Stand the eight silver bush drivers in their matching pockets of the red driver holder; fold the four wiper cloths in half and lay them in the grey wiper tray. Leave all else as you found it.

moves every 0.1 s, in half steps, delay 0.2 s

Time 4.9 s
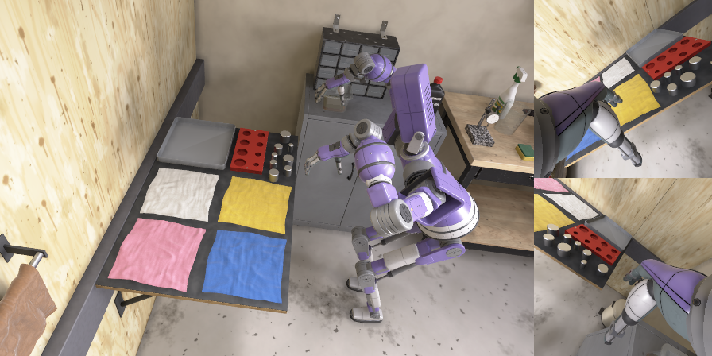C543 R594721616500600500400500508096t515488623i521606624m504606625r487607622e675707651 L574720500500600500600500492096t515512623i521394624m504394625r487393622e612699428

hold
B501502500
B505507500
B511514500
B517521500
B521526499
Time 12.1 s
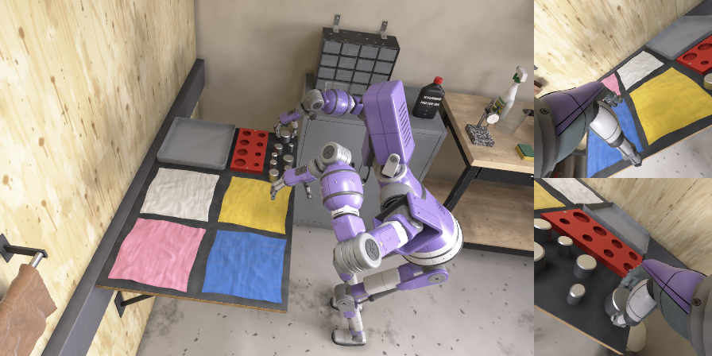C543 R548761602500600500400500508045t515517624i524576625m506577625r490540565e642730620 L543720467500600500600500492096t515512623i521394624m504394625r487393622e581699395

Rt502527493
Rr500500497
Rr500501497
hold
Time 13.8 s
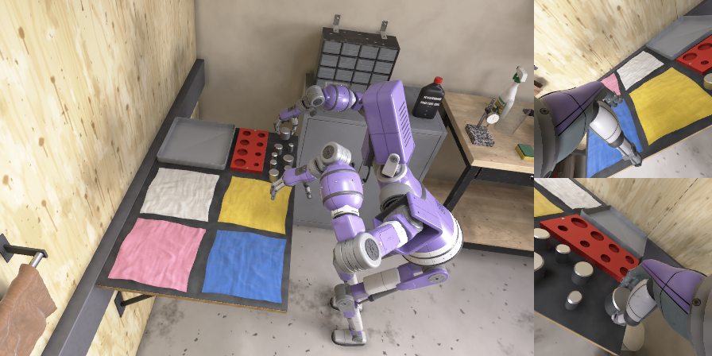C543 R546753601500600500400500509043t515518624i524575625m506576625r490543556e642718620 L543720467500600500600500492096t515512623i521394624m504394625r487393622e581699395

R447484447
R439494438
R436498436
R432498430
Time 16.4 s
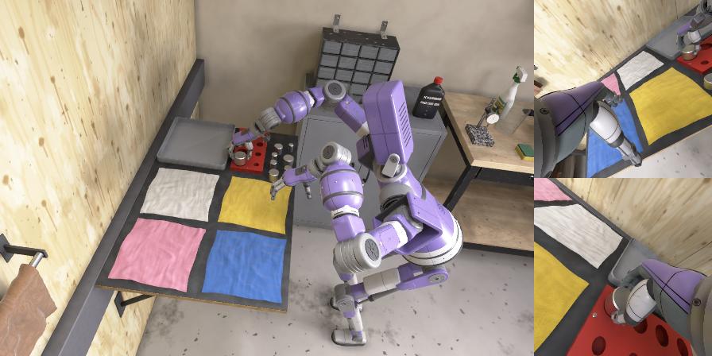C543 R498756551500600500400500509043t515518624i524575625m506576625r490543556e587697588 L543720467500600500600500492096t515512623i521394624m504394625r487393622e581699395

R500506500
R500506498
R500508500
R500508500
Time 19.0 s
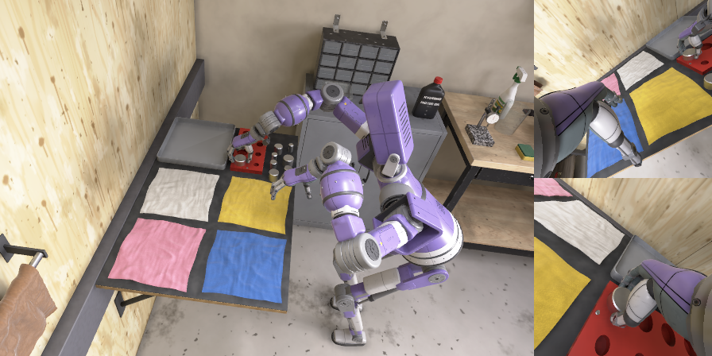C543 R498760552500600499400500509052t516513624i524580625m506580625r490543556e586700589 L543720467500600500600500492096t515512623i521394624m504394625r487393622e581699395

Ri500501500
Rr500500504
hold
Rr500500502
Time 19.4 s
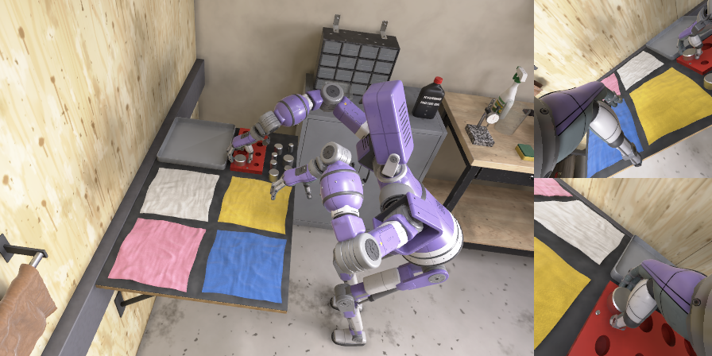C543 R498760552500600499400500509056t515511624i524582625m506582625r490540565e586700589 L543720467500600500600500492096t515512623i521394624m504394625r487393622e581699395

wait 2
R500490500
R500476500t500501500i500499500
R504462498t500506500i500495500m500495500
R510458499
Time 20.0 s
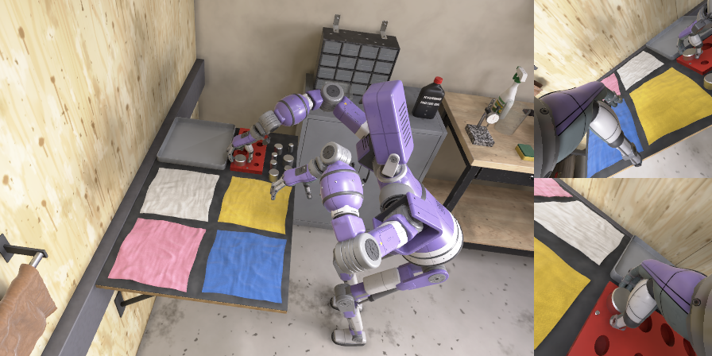C543 R498758552500600499400500509056t515511624i524582625m507582625r490540566e586699589 L543720467500600500600500492096t515512623i521394624m504394625r487393622e581699395

R524464499i500495500m500495500
R540474500t500504500i500496500m500496500
R556486499i499498500m500498500
R562496500t501511498i499494499m500495498r500500498
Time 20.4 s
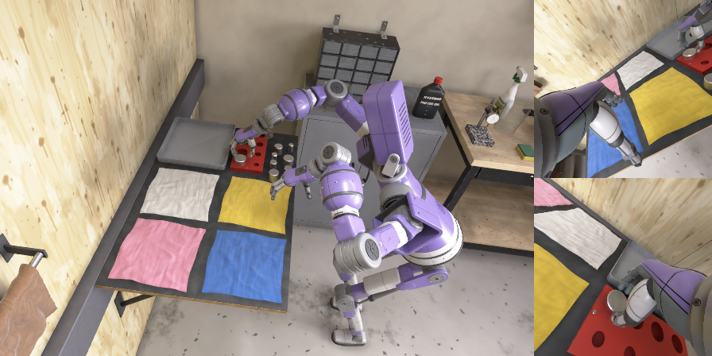C543 R503751551500600499400500509045t515517624i524576625m506576625r490541566e590695591 L543720467500600500600500492096t515512623i521394624m504394625r487393622e581699395

R570502498t500501500i500499500m500499500r500499500
R572502498502498500500t500507499i500496499m500496499r500500499
R570502498t499496501i500502500m500502501r500500501e540504532
R568502498500500498500m500501501e538508530
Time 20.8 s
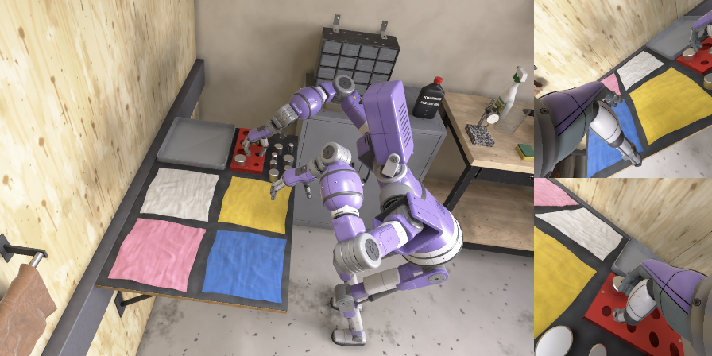C543 R517750551499600500400499508036t515522624i524572625m506573625r490540565e599693598 L543720467500600500600500492096t515512623i521394624m504394625r487393622e581699395

R560506497t500496501i500503501
R552510499
R538524500
R524538499
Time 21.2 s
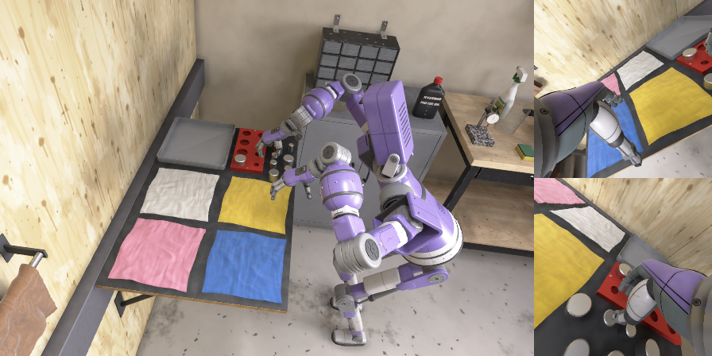C543 R530751551499600500400499508040t515520624i523575625m507574625r490540566e607695604 L543720467500600500600500492096t515512623i521394624m504394625r487393622e581699395

R512546499
R504542498
R502528500
hold
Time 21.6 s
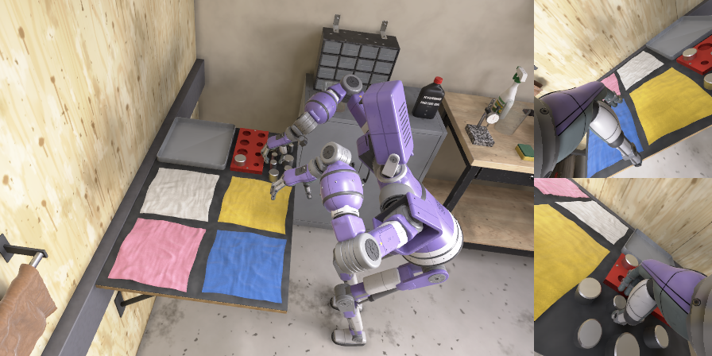C543 R533758551500600500400500508040t515519625i523575626m507574626r490540566e608697606 L543720467500600500600500492096t515512623i521394624m504394625r487393622e581699395

R500502500
hold
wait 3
R498500500
hold
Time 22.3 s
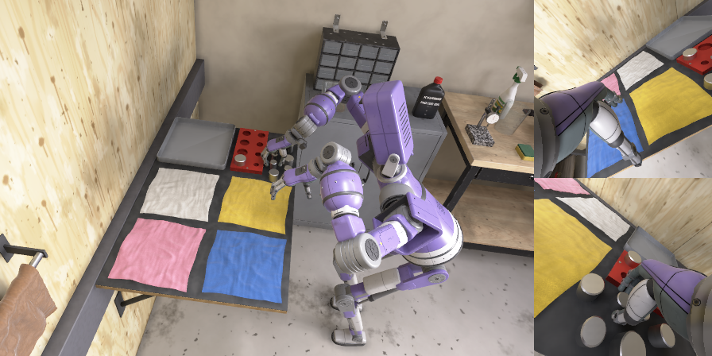C543 R533761551500600500400500508040t515519625i523575626m507574626r490540566e607698606 L543720467500600500600500492096t515512623i521394624m504394625r487393622e581699395

hold
Rt500502500i500499500m500499500
Rt500507500i500493500m500493500
R502500500t500513500i500488500m500488500
Rt500513500i500487500m500487500
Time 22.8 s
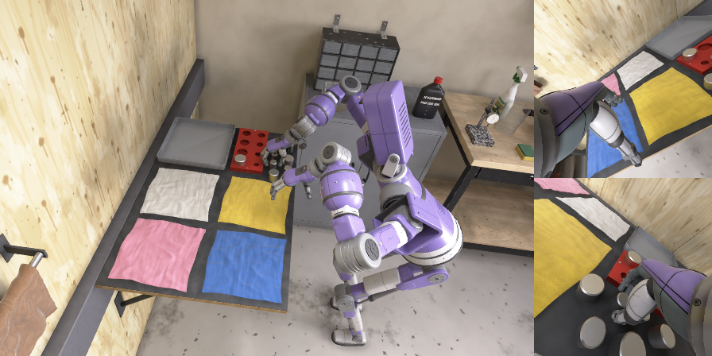C543 R533761551500600500400500508036t515521625i524573626m506572626r490540566e607698606 L543720467500600500600500492096t515512623i521394624m504394625r487393622e581699395

Rt500502499i500498499m500498499
Rt501510496i499497498m499496497r500500499
Rt502520493i499493497m499492495r500500497
Rt502526491i498489497m499489495
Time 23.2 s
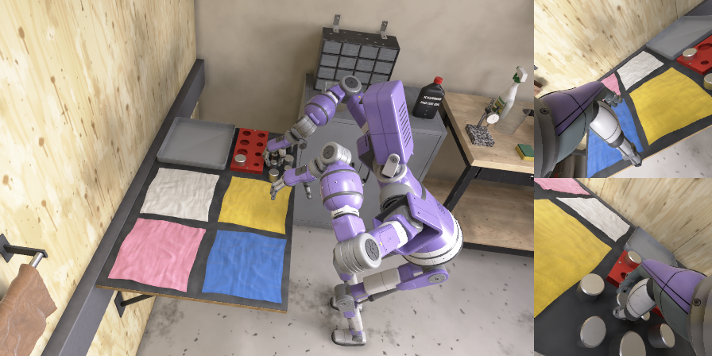C543 R533761551500600500400500508025t515527625i524566625m506566625r490540566e607698606 L543720467500600500600500492096t515512623i521394624m504394625r487393622e581699395

Rt502524492m500488495r500500497
Rt502525491i498487496m500487495r500500497
hold
Rr500500497
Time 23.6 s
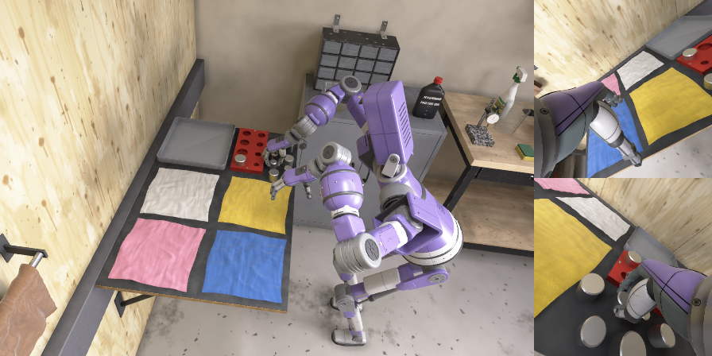C543 R533761551500600500400500508022t516529624i523566625m506566625r490540562e607698606 L543720467500600500600500492096t515512623i521394624m504394625r487393622e581699395

Rr500501497
hold
Rr500501497
hold
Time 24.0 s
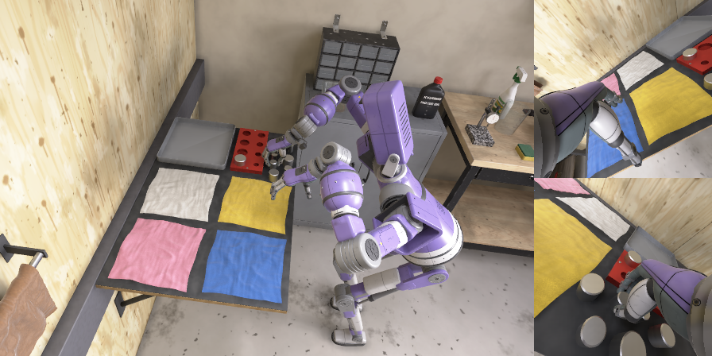C543 R533761551500600500400500508022t516529624i524565625m506566625r490541558e607698606 L543720467500600500600500492096t515512623i521394624m504394625r487393622e581699395

hold
R500484500t501524491r500501499
R500466500
R500454500
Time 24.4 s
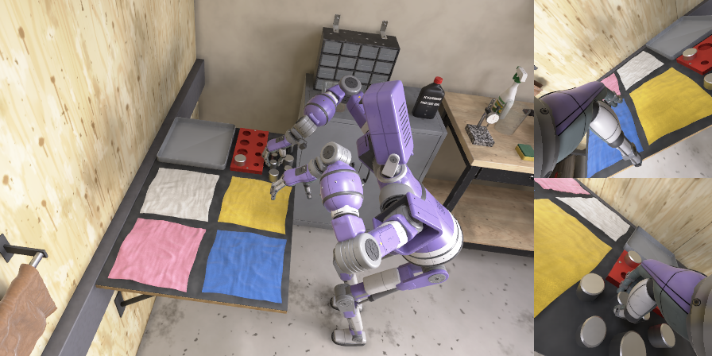C543 R533760551500600500400500508022t515529624i524565625m506566625r490542556e607698606 L543720467500600500600500492096t515512623i521394624m504394625r487393622e581699395

R498450504t502525491m500486495r500501500
R493448516i498486496
R486454529e514500507
R481472543m499486494
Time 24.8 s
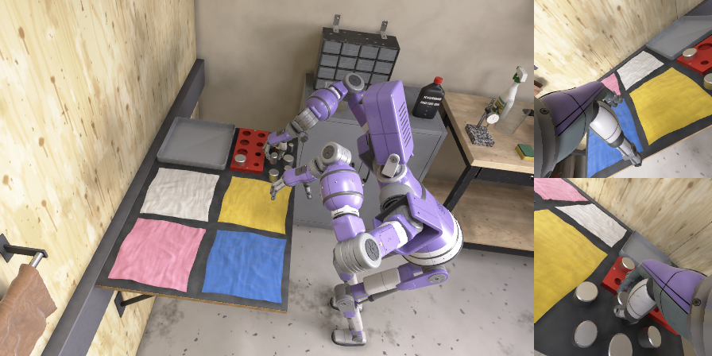C543 R533750552500600500400500508022t515529624i524565625m507566625r490543556e610694605 L543720467500600500600500492096t515512623i521394624m504394625r487393622e581699395

R479490553
R474498563
R470500570
R468500572
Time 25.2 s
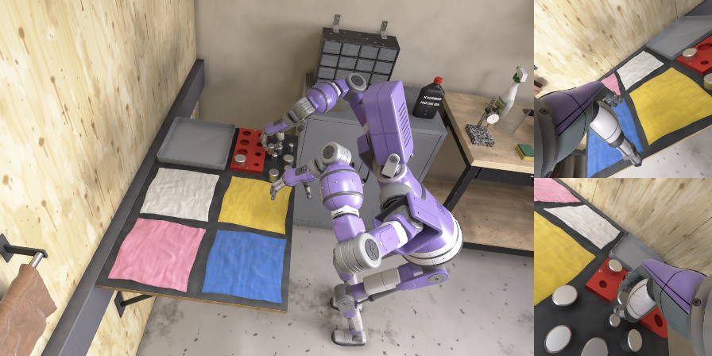C543 R528746563500600500400500508022t515529624i524565625m506566625r490543556e612697608 L543720467500600500600500492096t515512623i521394624m504394625r487393622e581699395

R470500572
R474500563
R477502557
R481516543
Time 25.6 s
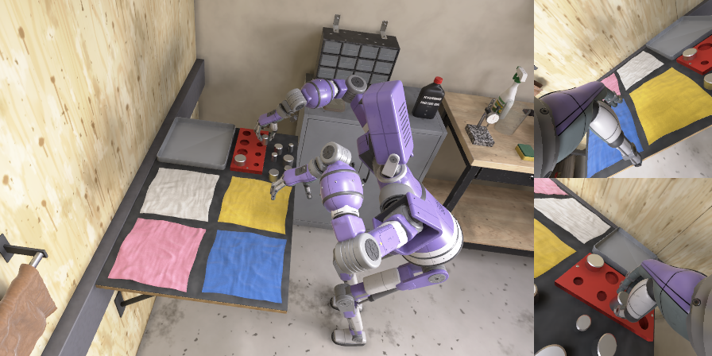C543 R522746577500600500400500508022t515529624i524565625m506566625r490543556e614700610 L543720467500600500600500492096t515512623i521394624m504394625r487393622e581699395

R484532533
R491538518
R498534506
R502522500
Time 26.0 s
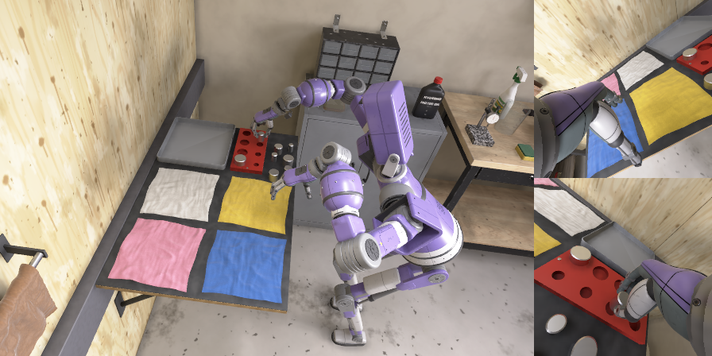C543 R519752585500600500400500508022t515529624i524565625m506566625r490543556e613702610 L543720467500600500600500492096t515512623i521394624m504394625r487393622e581699395

hold
R500500500
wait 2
R500502498502500500500
R500504498
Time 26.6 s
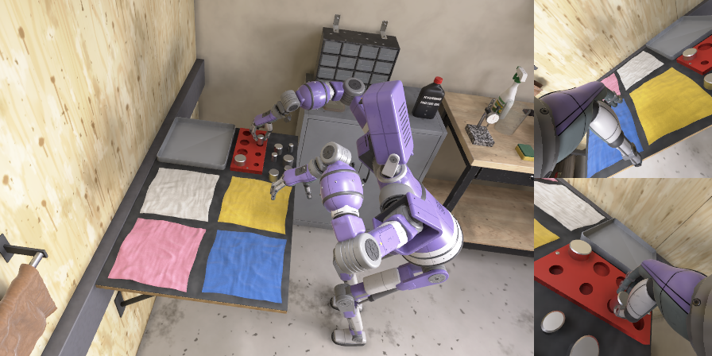C543 R519755585500600500400500508022t515529624i524565625m506566625r490543556e613703611 L543720467500600500600500492096t515512623i521394624m504394625r487393622e581699395

R500508498
R500510500
R500510500
R500508500
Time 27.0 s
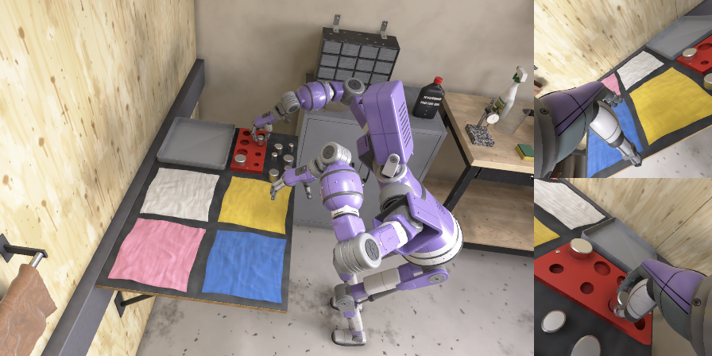C543 R519756585500600501400500508022t515529624i524565625m506566625r490543556e613704611 L543720467500600500600500492096t515512623i521394624m504394625r487393622e581699395

R500508500
R500510500
R500510500
R500510500
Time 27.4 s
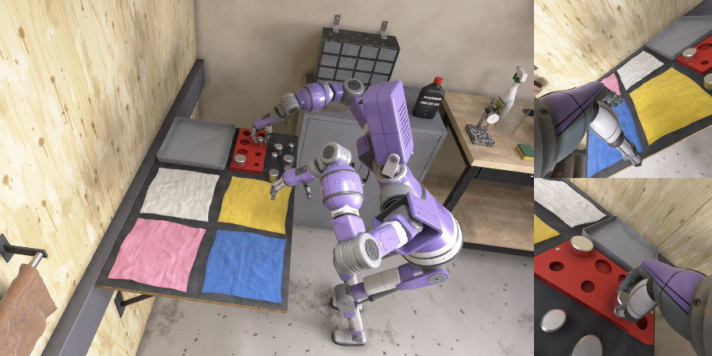C543 R519758585500600501400500508022t515529624i524565625m506566625r490543556e613704611 L543720467500600500600500492096t515512623i521394624m504394625r487393622e581699395

R500510500
R500508500
R500506500
hold
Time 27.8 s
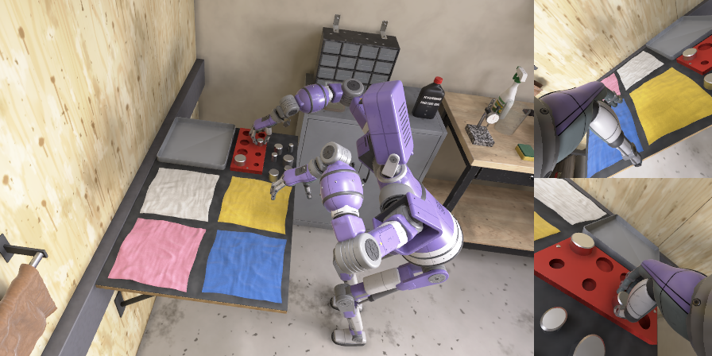C543 R519760584500600501400500508022t515529624i524565625m506566625r490543556e613705611 L543720467500600500600500492096t515512623i521394624m504394625r487393622e581699395

hold
R500500500
Rt501526491
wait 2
R500500500
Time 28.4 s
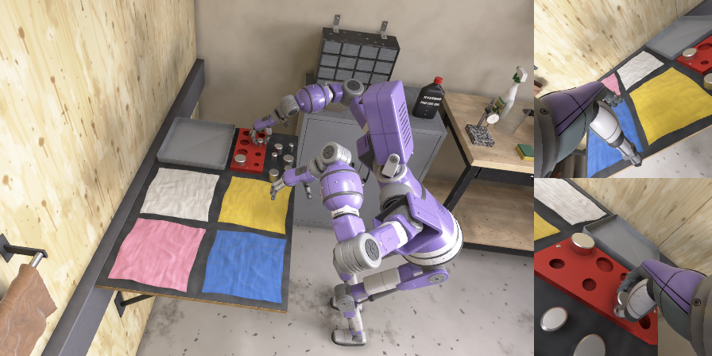C543 R519760584500600501400500508022t515529624i524565625m506566625r490543556e613705611 L543720467500600500600500492096t515512623i521394624m504394625r487393622e581699395

hold
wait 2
Rt501519494i499491497m500490496
Rt500506499i500497499m500497499
Rt500499500i500501500m500501500
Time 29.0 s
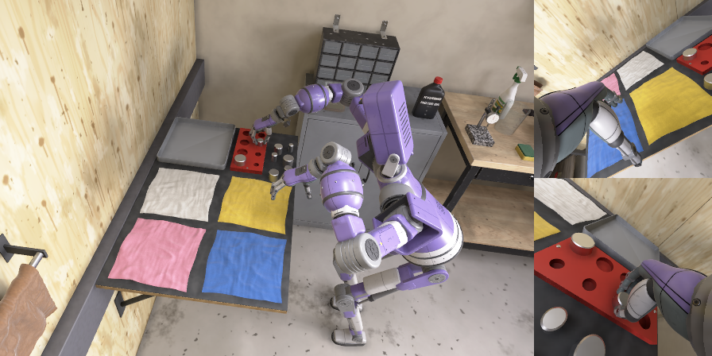C543 R519760584500600501400500508022t514529624i524565625m506566625r490543556e613705611 L543720467500600500600500492096t515512623i521394624m504394625r487393622e581699395

Rt500499500i500502500m500501500
Rt500499500i499502500m500502500
Rt500498500i500502500m500502500
Rt500493500i500506500m500506500r500499502
Rt501494500m500506500r500499505
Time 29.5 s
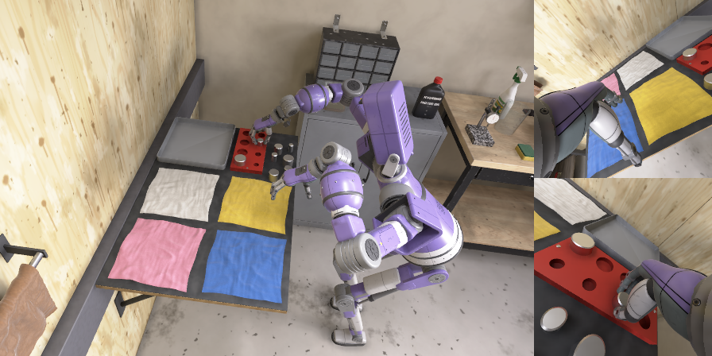C543 R519760584500600501400500508027t514526624i524568625m506569625r490543556e613705611 L543720467500600500600500492096t515512623i521394624m504394625r487393622e581699395

Rt501496500m500503500r500499505
Rr500499505
Rr500499505
Rr500499504
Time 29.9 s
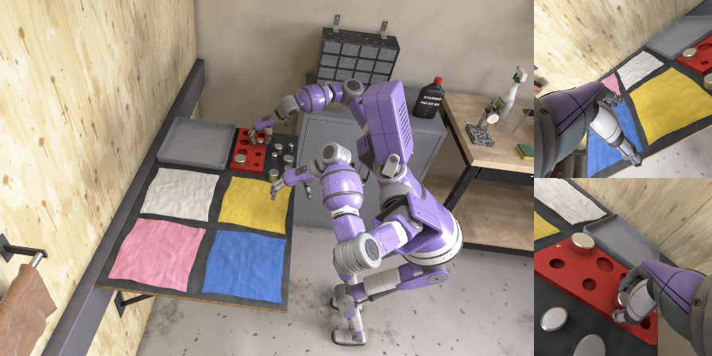C543 R519760584500600501400500508038t515521624i524573625m506573625r490542561e613705611 L543720467500600500600500492096t515512623i521394624m504394625r487393622e581699395

Rr500499503
hold
hold
R500488500
R502476500t500497500i500503500m500503500
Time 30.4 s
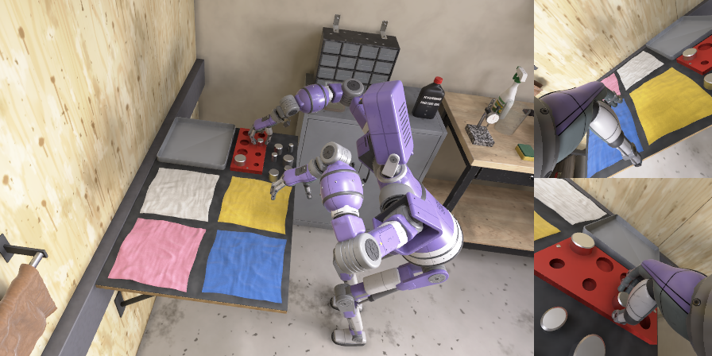C543 R519760584500600501400500508038t515520624i524573625m506573625r490540566e613705611 L543720467500600500600500492096t515512623i521394624m504394625r487393622e581699395

R508464498t500495500i500505500m500505500
R516462495i500505500
R531468490
R545482485
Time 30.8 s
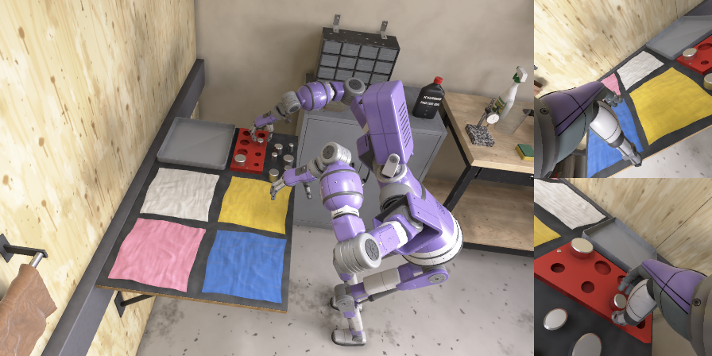C543 R520753584500600501400500508046t515517624i524577625m506577625r490540566e615703611 L543720467500600500600500492096t515512623i521394624m504394625r487393622e581699395

R557494483498502500500
R563502482
R557510483
R549516485
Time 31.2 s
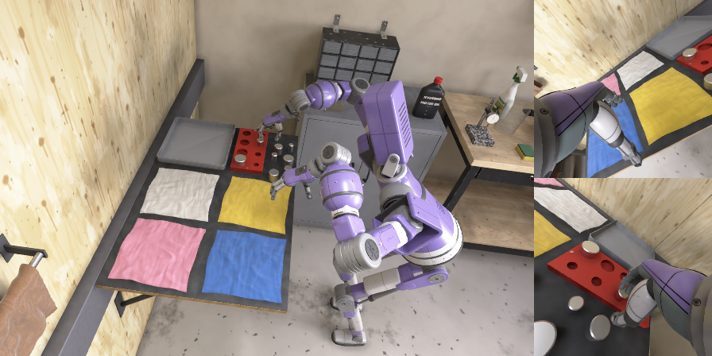C543 R531751581499600500400499509048t515516624i524578625m506578625r490540566e623705615 L543720467500600500600500492096t515512623i521394624m504394625r487393622e581699395

R533530490
R520542493
R508544496
R502536500
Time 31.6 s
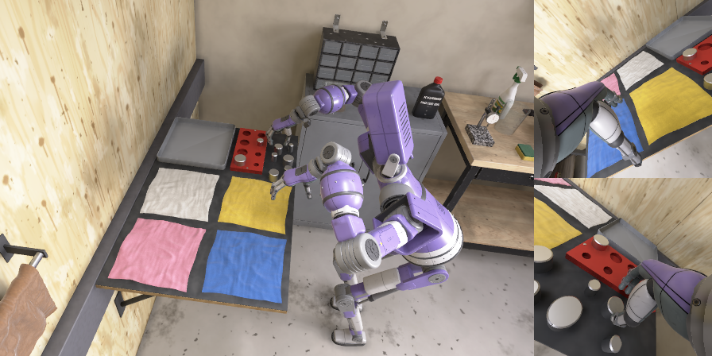C543 R539757578499600500400499509048t515516624i524578625m506578625r490540566e628710617 L543720467500600500600500492096t515512623i521394624m504394625r487393622e581699395

R500522500
hold
hold
hold
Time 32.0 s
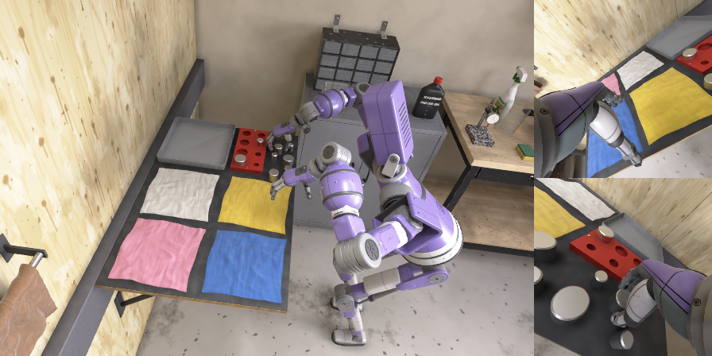C543 R540762578500600500400500509048t515516624i524578625m506578625r490540566e628711617 L543720467500600500600500492096t515512623i521394624m504394625r487393622e581699395

R500494500t500507500i500494500m500494500
R500492500t500513500i500489500m500489500
Rt500513500i500488500m500488500
Rt500508500
Rt501509498i499497499m500497498r500500499
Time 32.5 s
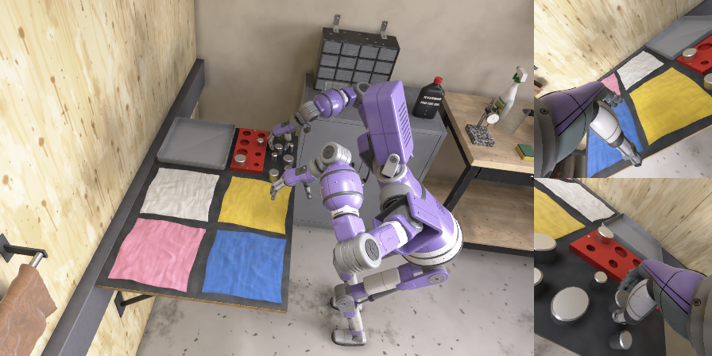C543 R540761578500600500400500509033t515523625i524570626m506571626r490540566e628711617 L543720467500600500600500492096t515512623i521394624m504394625r487393622e581699395

R500500500t502521494i498493498m500492496r500500497
Rt503529489i498489496m500489494
Rt503527491m500487495r500500497
Rt502528490i498484495m499484494r500500497
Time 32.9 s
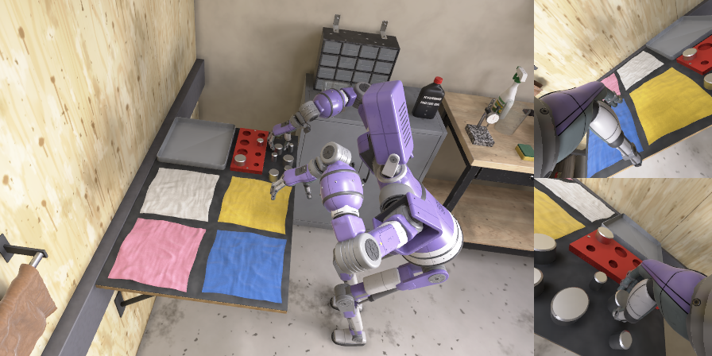C543 R540761578500600500400500509031t515525624i524571626m506571625r490540563e628711617 L543720467500600500600500492096t515512623i521394624m504394625r487393622e581699395

Rt502527491
R500496500i498484496r500500497
R500484500
R500468500t502528490r500501497
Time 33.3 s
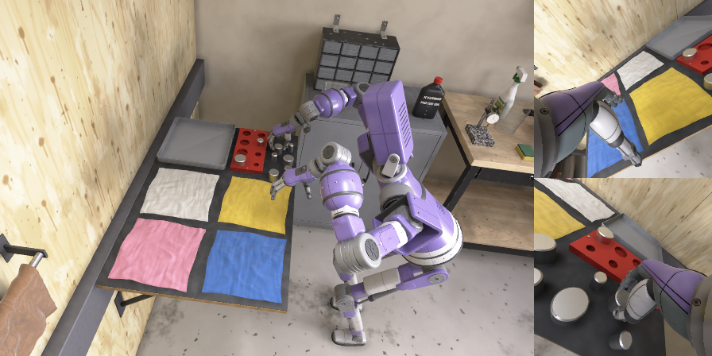C543 R540761578500600500400500509030t515525624i523570625m505570625r490541560e628711617 L543720467500600500600500492096t515512623i521394624m504394625r487393622e581699395

R498454500
R496450502
R485450509r500501498e492486496
R475454519e484486493
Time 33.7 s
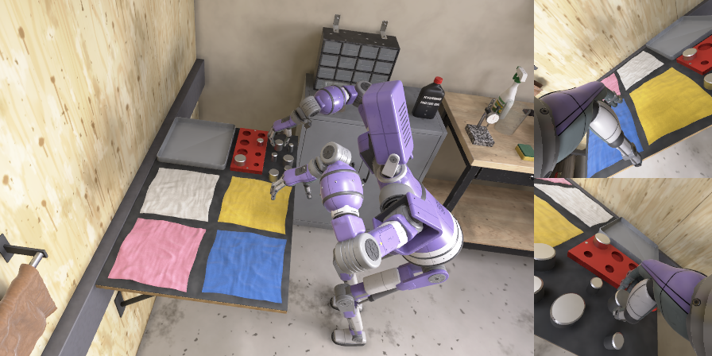C543 R539753578500600500400500509030t515525624i524570625m505570625r490541557e628708616 L543720467500600500600500492096t515512623i521394624m504394625r487393622e581699395

R464472526
R456488532
R448500539
R439500545
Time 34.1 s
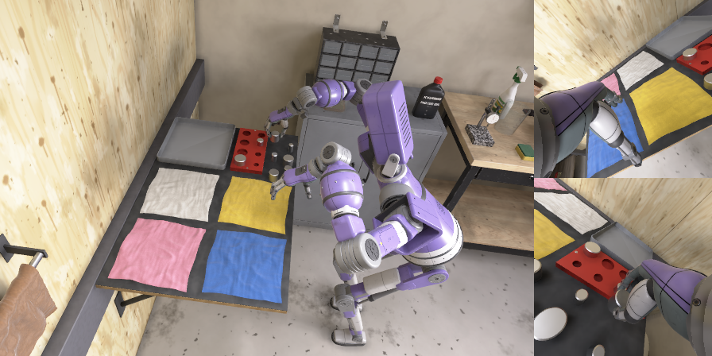C543 R532746583500600500400500509030t515525624i524570625m505570625r490542556e624705615 L543720467500600500600500492096t515512623i521394624m504394625r487393622e581699395

R435500546
R433498546
R433498546
R437498544500498500500
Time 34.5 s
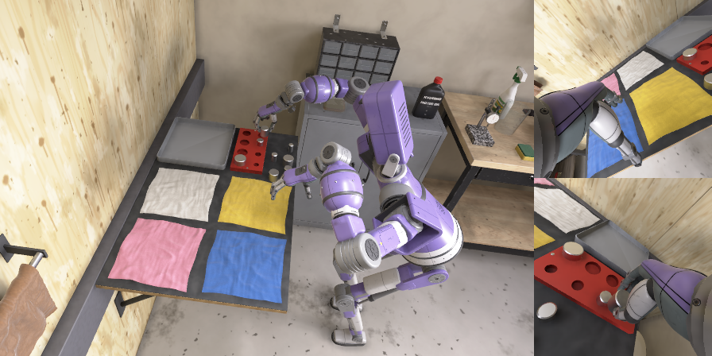C543 R519746593500600500400500509030t515525624i524570625m505570625r490542556e615702611 L543720467500600500600500492096t515512623i521394624m504394625r487393622e581699395

R446500539
R452502533
R462514526t501528490m501485495r500501500
R471528522
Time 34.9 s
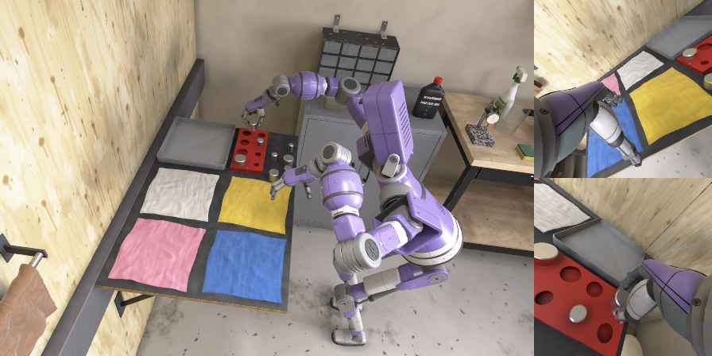C543 R507747601501600499400501508030t515525624i524570625m505570625r490542556e605701606 L543720467500600500600500492096t515512623i521394624m504394625r487393622e581699395

R483538513
R494536504
R500522500
hold
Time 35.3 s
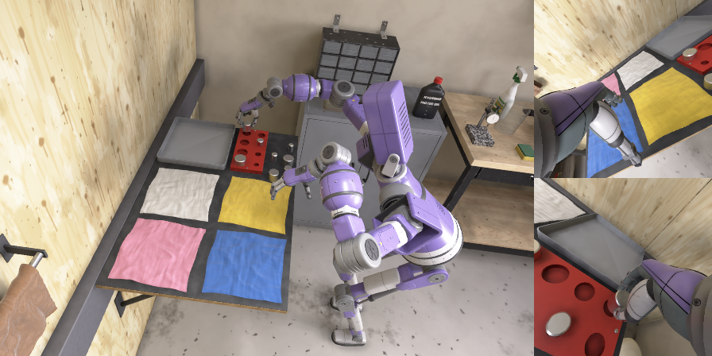C543 R503754604501600499400501508030t514525624i524569625m507571625r490543556e601704605 L543720467500600500600500492096t515512623i521394624m504394625r487393622e581699395

hold
R500500500
R502504500
R502508500502502500500
R502508500t504528490
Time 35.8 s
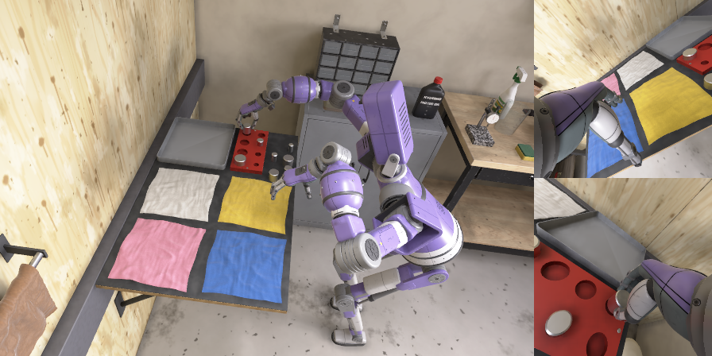C543 R503755604500600500400500508030t514525624i524569625m507571625r490543556e602705605 L543720467500600500600500492096t515512623i521394624m504394625r487393622e581699395

R502506500
R502508500
R500510500
R500510500
